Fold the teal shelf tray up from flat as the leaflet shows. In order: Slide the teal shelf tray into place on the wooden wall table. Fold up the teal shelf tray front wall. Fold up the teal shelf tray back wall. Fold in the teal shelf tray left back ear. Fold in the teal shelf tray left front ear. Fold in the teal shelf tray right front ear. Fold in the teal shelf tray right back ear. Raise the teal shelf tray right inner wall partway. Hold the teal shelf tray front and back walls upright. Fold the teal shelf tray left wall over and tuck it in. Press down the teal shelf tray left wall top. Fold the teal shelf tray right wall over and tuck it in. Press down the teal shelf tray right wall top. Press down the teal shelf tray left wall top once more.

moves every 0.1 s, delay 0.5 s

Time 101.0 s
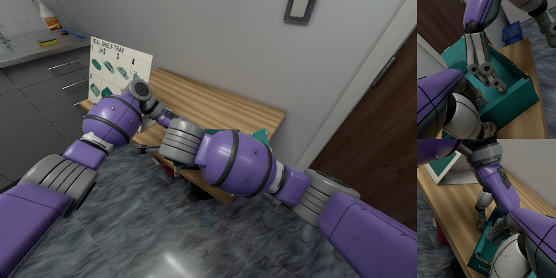C546 R478602324484599499503501600082t515498624i521595625m504596625r487596621e555579284 L475611348506600498401506513004t515460623i520441625m504441624r488438620e431571286 E500546

Lt502491497i500506498m500504498
Lt500499500i500501500m500501500
R501511500i500501501 L500498501t500501500i500499500m500499500r500499500
R502504499 L500495501t500501500i500498500m500498500r500498500
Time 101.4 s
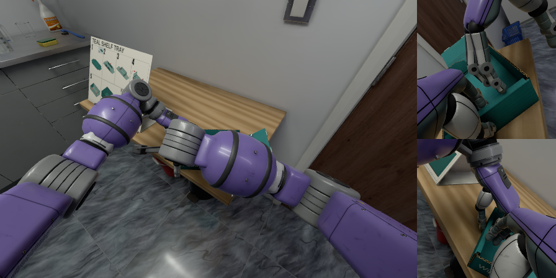C546 R478602324484599499503501600082t515498624i521595625m504596625r487596621e555579284 L475611348506600498401506513004t515460623i520441625m504441624r488438620e431571286 E500546

R504495498e501492506 L500491502t500499500i500500499m500500499r500499500
R507486495496499499500e506485510 L500486502t500499500i500500499m500499500r500499500
R514480495498497499500t500502500i499501500r500498500e516482510 L500480501t500504499i500496500m500496500r500495500
R524481498501492498500t500507501i500498500m500498500e527485505 L500473500t500514500i500489500m500488501r500489501
R532486503503487498500t500502500i500500499e538489498 L501471501500498500500t500509500i500495500m500495500r500495501
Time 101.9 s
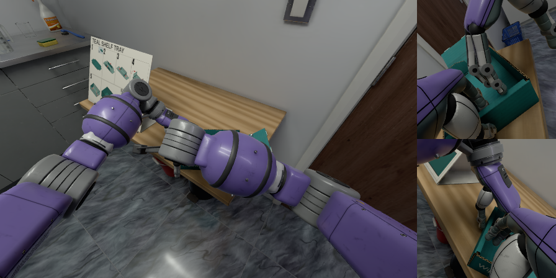C546 R478602324485599498503503600082t515498624i522596626m504596625r487596621e555578284 L475610348506600498401506513008t515463623i520439626m504440624r488437620e431570286 E500546

R538490507505484498500i500497500m500497500r500498500e547489493 L503475501499494500500t500510501i500494500m500493501r500493501
R540492510505483497500t500499500i500496500m500497500r500497500 L505485499498490499500r500495500
R542492510506483497500t500507501r500498500 L507494498498486499500t500509500i501493500m500491500r500491500
R542491510506483497500t500502500i500499500r500498500 L508500498498483499500t500505500i501497500m500496500r500495500
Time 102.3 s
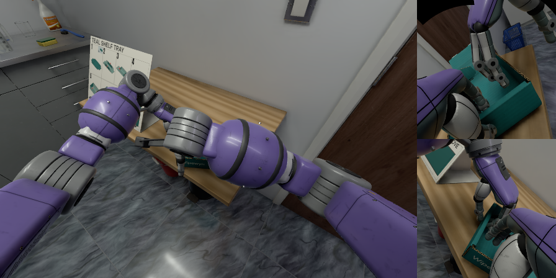C546 R484595322487599495498504600080t515501624i521596626m504595625r487595621e561573287 L475602348506600498401506513018t515467623i520434625m504435624r488431621e430568287 E500546

R542492510506482497500t500503500i500499500m500499500 L509502498498482499500t500507500i500495500m500495500r500495500
R542493510506482498500t500511500i500493501m500495500r500497500 L509503498497481499500i500497500
R541495510505483499500t500500499i500497500m500498500r500498500 L509503498497481499500t500505500i500496500m500497500r500497500
R540497510505483501500t500507500i500496500m500497500r500498500 L509503497497481498500t500504500i500496500m500497500r500498500e494511489
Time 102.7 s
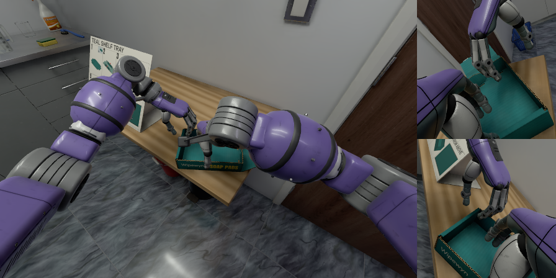C546 R501591326491600501474497596074t515503625i521592626m504592625r487592621e581568283 L477594348507600497400507499036t515478624i521427625m504427625r488423621e428568286 E500546

R537499510506483504500t500495499i500500499m500499500 L509502497498482498500i500496500m500497500
R537500511506483505500t500498500m500498500r500498500 L509503497498482499500t501504500i500496500m501496500r500498500
R535502511506483506500t500496500 L509503498497482499500r500499500
R536502511506483506500t500499500i500499500m500498500r500498500 L509503498497481499500t500504500i500497500m500496500r500498500
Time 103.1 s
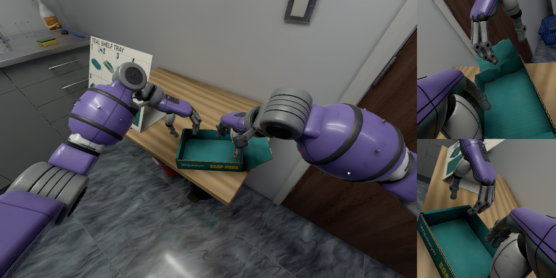C546 R518588330494599508450490586062t515511625i521587626m504588625r487590621e599561273 L481595347509599496404508472047t515484624i521422625m504422625r488418621e427574282 E500546

R536502511505484507500t500501500 L509504498497481499500
R535502511505484507500t500502500i500498500r500498500 L509509497497481499500t500503500i500497500m500497500r500497500
R534504511506484506500t501509500i500495500m500498500r500498500 L510518497497482498500
R534509508506487506500t500501500i500499500m500499500r500498500 L509527498496483498500t500502500i500498500m500498500r500498500
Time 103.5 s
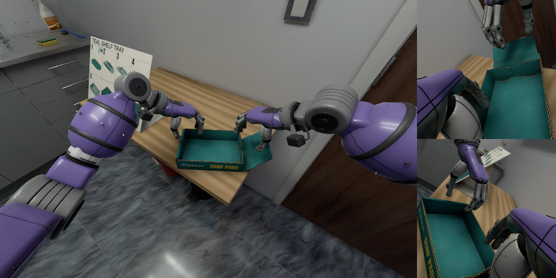C546 R533588335484598513431479570065t515507624i521587625m504587625r487588621e611556261 L485596346512599495415508447056t515489624i521418625m504418625r488416621e425578278 E500546

R534519505506491507500t500507500i500496500m500497500 L508532498496484498500
R534529502505496508500t500498500i500500501m500499500r500498500 L506531498496487498500i500499500r500499500
R535538499505501508500t500498500i500499500m500499500r500499500e499516487 L505527498497491499500t500501500i500499500
R528533498504503506500i500501500 L502520500499495500500
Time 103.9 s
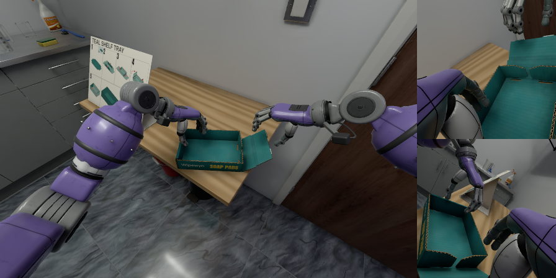C546 R548589340472595516420467550060t515510624i521584625m504585625r487586621e614555256 L489600345516599495433507426063t515492624i521414625m504414625r488414622e427583274 E500546

R515518499 L501517500
R503505500 L500513500
hold
R500501501 L499513498t500499501m500499501
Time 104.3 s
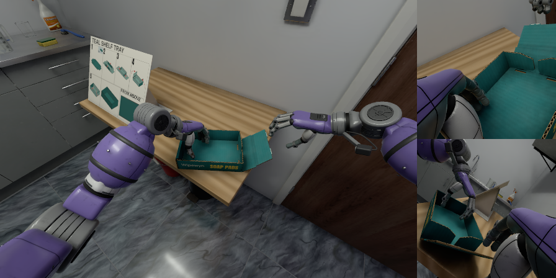C546 R562599341459589521421454542056t515512625i521583626m504583625r487584621e614561252 L492613345520598492449503414065t515493624i521413625m504413625r488412621e430589269 E500546

hold
Lt499498501m499498501
hold
Lm499498501
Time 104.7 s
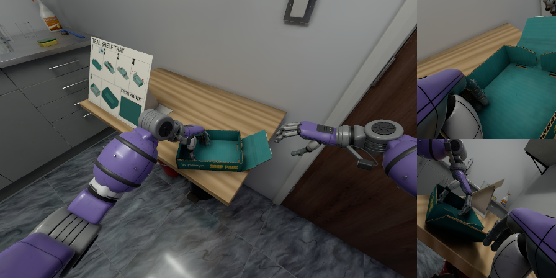C546 R566604341458588524423452542058t515510624i521583626m504583625r487584621e613564251 L492615346520598493451504413067t515495624i521413625m504414625r488412621e431590269 E500546

R499500502
Lt499498501m499498501
R500501502
Lm499497501
Lt499498500
R498501501t500502500i500498500m500498500r500498500 Lt499500500i500501500m500499501
R489509500499499499500t500504500r500497500 Lt500495500i500504500m500501500
